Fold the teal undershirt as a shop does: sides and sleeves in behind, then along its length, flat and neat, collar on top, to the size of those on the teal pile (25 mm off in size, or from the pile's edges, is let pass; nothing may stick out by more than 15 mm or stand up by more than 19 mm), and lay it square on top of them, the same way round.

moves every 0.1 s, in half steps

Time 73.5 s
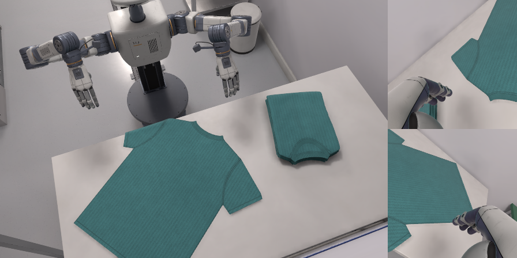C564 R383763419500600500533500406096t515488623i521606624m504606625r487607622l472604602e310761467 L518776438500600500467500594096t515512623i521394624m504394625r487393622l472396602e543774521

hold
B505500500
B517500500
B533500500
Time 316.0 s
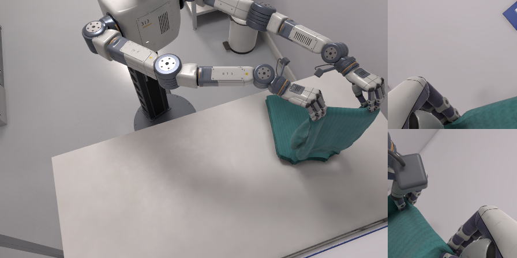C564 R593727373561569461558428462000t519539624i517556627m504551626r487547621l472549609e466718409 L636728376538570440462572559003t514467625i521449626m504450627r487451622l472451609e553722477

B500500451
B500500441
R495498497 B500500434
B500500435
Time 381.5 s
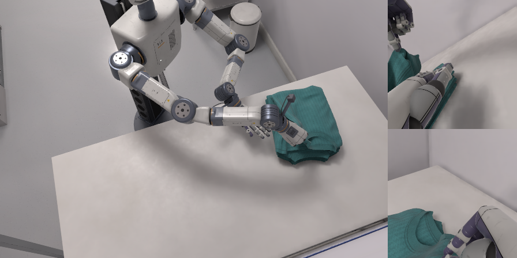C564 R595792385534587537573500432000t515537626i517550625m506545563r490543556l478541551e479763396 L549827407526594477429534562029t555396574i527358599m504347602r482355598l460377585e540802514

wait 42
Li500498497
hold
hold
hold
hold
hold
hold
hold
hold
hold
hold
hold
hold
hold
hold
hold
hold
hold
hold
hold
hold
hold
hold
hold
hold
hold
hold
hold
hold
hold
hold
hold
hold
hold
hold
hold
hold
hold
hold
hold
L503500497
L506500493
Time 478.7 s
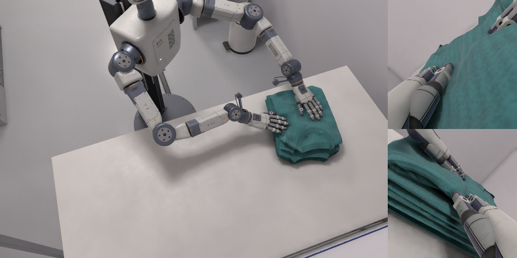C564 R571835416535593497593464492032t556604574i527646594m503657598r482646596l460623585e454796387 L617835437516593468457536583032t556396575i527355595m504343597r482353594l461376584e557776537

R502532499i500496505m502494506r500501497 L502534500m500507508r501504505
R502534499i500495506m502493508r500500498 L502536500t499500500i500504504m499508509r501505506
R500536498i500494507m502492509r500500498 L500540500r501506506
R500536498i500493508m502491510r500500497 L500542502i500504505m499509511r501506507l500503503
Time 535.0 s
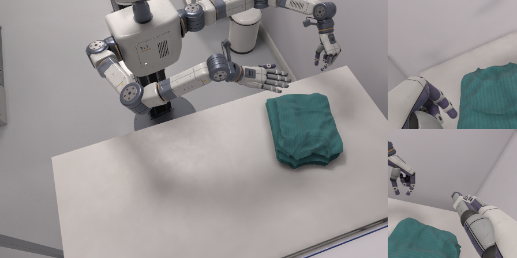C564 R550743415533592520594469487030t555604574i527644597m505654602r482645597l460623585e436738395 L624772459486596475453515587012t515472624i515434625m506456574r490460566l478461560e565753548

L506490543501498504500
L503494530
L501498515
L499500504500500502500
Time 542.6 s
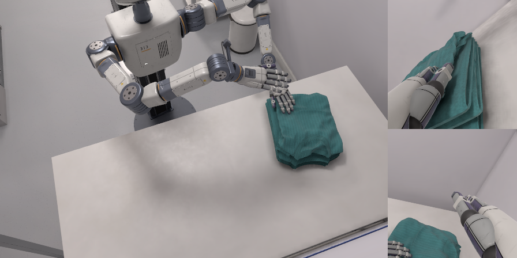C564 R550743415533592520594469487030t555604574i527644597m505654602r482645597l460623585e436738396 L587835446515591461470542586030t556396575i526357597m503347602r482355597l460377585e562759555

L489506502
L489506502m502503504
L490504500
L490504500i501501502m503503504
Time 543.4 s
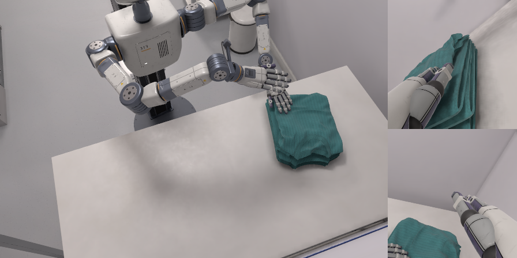C564 R550743415533592520594469487030t555604574i527644597m505654602r482645597l460623585e436738395 L584835446515591461469542586030t556396575i527357598m504346602r482355597l460377585e562759556

hold
Li501500500
hold
hold
Li500500501
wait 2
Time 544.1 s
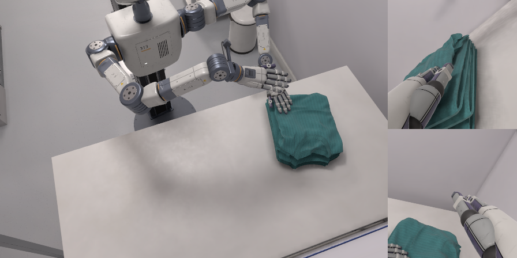C564 R550743415533592520594469487030t555604574i527644597m505654602r482645597l460623585e436738395 L584835446515591461470542586030t556396575i528356597m504346602r482355597l460377585e562759556

hold
Li499501500
hold
L496504499i499500499
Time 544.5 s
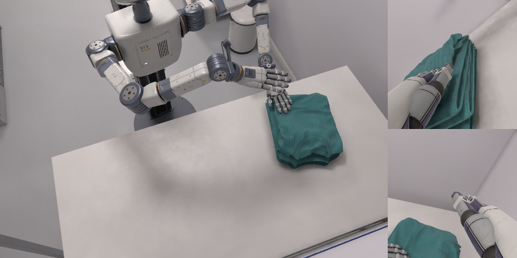C564 R550743415533592520594469487030t555604574i527644597m505654602r482645597l460623585e436738395 L584835446515591461470542586029t556396575i526358599m504347602r482355597l460377585e562759556

Li500501500m503503504
L494506501i500501499
L492506500i501500498
L490506500i501500498m502503503
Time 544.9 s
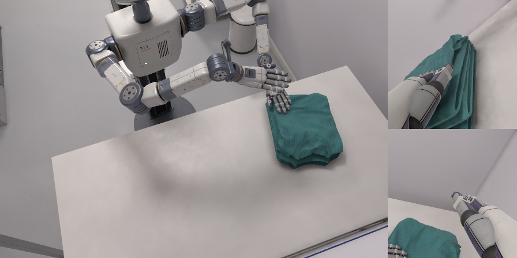C564 R550743415533592520594469487030t555604574i527644597m505654602r482645597l460623585e436738395 L583835446515591461470542585029t556396575i526359600m505347603r482355597l460377585e561759556

L490506500i501500497r500501501
Li502495491m501503502
L496506499i502495491
Li501497494
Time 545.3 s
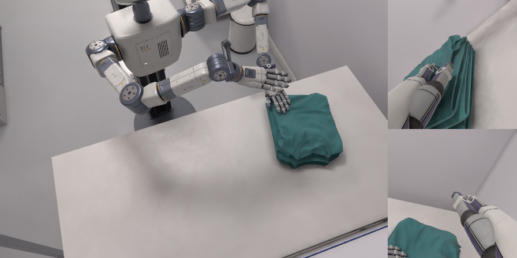C564 R550743415533592520594469487030t555604574i527644597m505654602r482645597l460623585e436738395 L582835446515591461470542586031t556396575i528355593m505347602r482355597l460377585e562759556

Li500499500
Li499499501
Li499502505
Lr501500501
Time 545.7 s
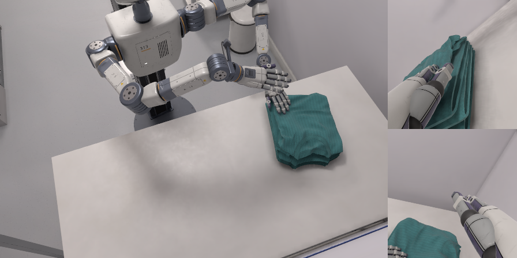C564 R550743415533592520594469487030t555604574i527644597m505654602r482645597l460623585e436738395 L582835446515591461470542586031t556396575i527354593m505347601r482355597l460377585e562759556

hold
Lm501503504
L498510500r501500500
L498514500m501503504r501499499
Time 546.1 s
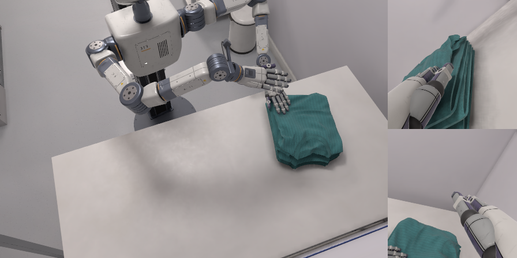C564 R550743415533592520594469487030t555604574i527644597m505654602r482645597l460623585e436738395 L582836446515591461470542586031t556396575i527356596m504346601r482354597l460377585e562759555

L498516500
L498518500i500501501
L500520500m502505506
L500522500r501501501
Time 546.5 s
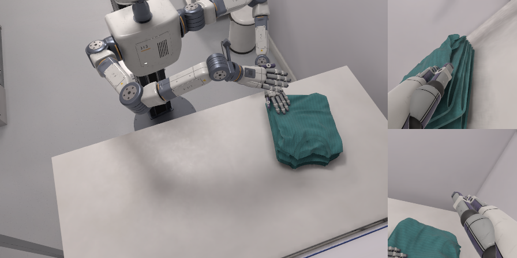C564 R550743415533592520594469487030t555604574i527644597m505654602r482645597l460623585e436738395 L582837446516590459470543585032t556396575i527356596m504344599r482352594l460377584e562758554

L498526500505502503500m502506507r501502502
L498528500i500502502m502508509l500501501
L500530500i500502503r501506505l500501502
L500534502i500503504m502509510r502506506
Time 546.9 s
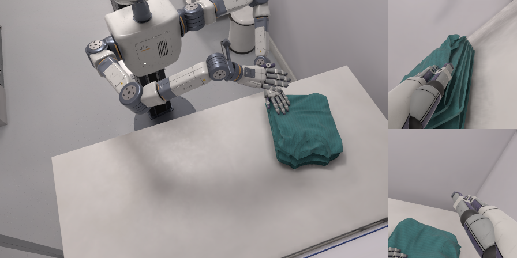C564 R550743415533592520594469487030t555604574i527644597m505654602r482645597l460623585e436738395 L582838446516589458470545584033t556396575i527354594m504343598r482352593l460376583e563758553

L500538502m502510511r502507507l500502503
L500540502i500504505m502511512r502507508
L502502499502500500500i500505505m503512513r502508509l500503504
Li501505506m503513514r502508510
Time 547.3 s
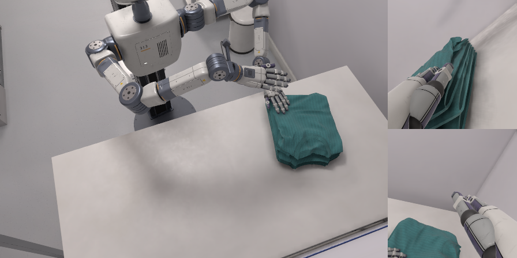C564 R550743415533592520594469487030t555604574i527644597m505654602r482645597l460623585e436738395 L582837445518587455470549582029t556396575i526358598m505348603r483357598l460377586e563758553

Li501504504m503511511r501507508l501503503
Lr500504505
Li500501501m502508508l500501500
Lr500503503l500500499
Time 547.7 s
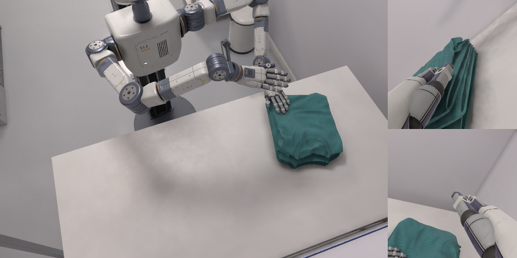C564 R550743415533592520594469487030t555604574i527644597m505654602r482645597l460623585e436738395 L582837445518588455471548582028t556396575i527359599m505348604r483357600l460379587e563758553

Li500500499r500503503l500499499
Lm501507507r500502502l500499499
Li499499499l500499499
Lm501506506r500502502
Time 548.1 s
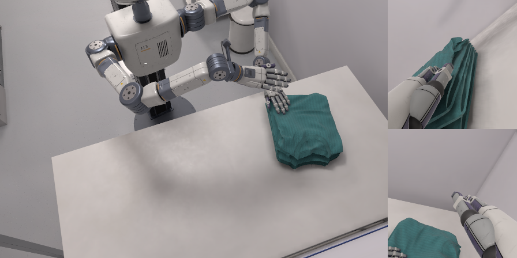C564 R550743415533592520594469487030t555604574i527644597m505654602r482645597l460623585e436738395 L582837445518588455471548583029t556396575i527357597m505348603r483357599l460378585e563758553

Lr500502502
Lr500501502
hold
L500506500r499502502
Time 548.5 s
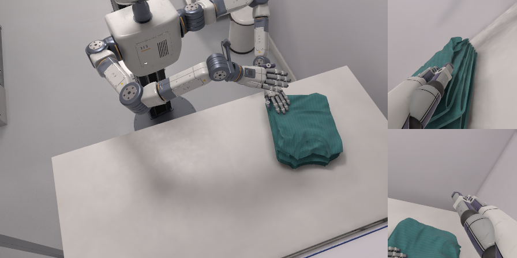C564 R550743415533592520594469487030t555604574i527644597m505654602r482645597l460623585e436738395 L582837445518588456471548583029t556396575i527357597m504347602r483355598l460377585e563758553

L500498500m501506506
L502488500
L502480500i500499500
L500470500m501503503
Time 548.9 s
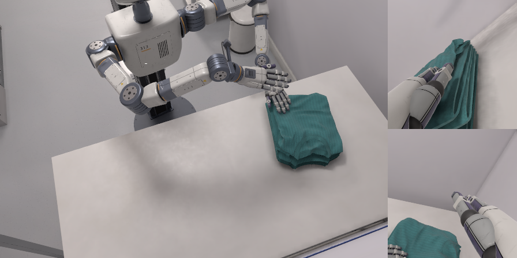C564 R550743415533592520594469487030t555604574i527644597m505654602r482645597l460623585e436738395 L582834445517589457470546584028t556396575i526357597m505351606r482357600l460377585e562759556

L500466502m501501501r500498498
L500464500m500498498
L500464500i500500499m499495495
L500468500i500499499
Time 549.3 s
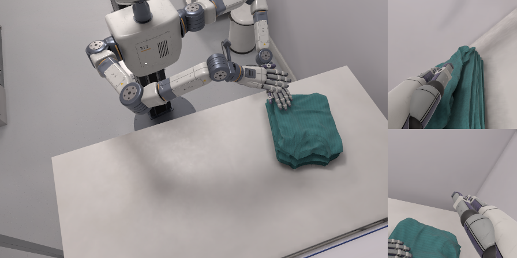C564 R550743415533592520594469487030t555604574i527644597m505654602r482645597l460623585e436738395 L582825446517589458470545584029t556396575i526357597m505349604r482355598l460377585e559758560

L500474500i500500499m499497497
L500484500
hold
hold
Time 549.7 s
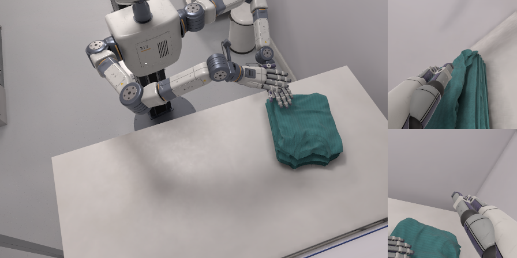C564 R550743415533592520594469487030t555604574i527644597m505654602r482645597l460623585e436738395 L582823446517589458470545584030t556396575i526357596m504347602r482355598l460377585e558757561

L496498493
L490498483
L481498475501502502500
L477498468
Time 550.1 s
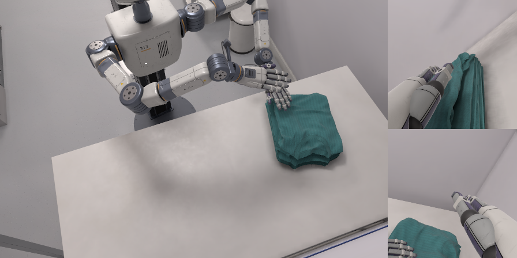C564 R550743415533592520594469487030t555604574i527644597m505654602r482645597l460623585e436738395 L580822443516589458470545584030t556396575i526357596m504347602r482355598l460377585e560757559

L473498459502502500500
L468496453502502500500
L468496451501502502500
L468498451501504502500
